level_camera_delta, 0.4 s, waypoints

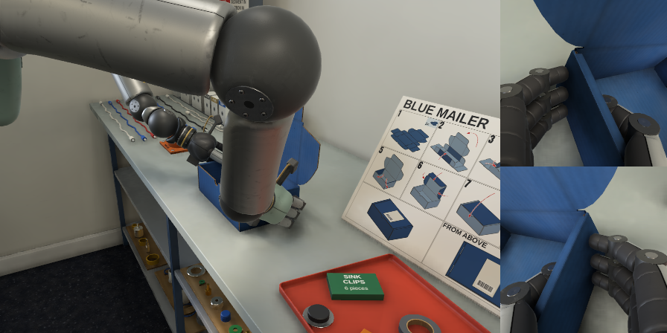R 73 424 799, 36 49 79, 77 33 -55, 13, tips 0 -16 143, 23 14 146, 0 14 146, -23 15 146. L -29 423 998, 86 49 -15, 2 -32 -95, 14, tips 0 9 143, 23 -24 147, 0 -23 147, -23 -23 146. Base. Camera 1265, 0 39 92, 100 0 0

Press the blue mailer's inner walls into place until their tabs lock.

R502504503503496494502t500499500i500501500m500501500r500501500 L504503500502504495501t500500499i500499500m500499500r500499500 B500500500
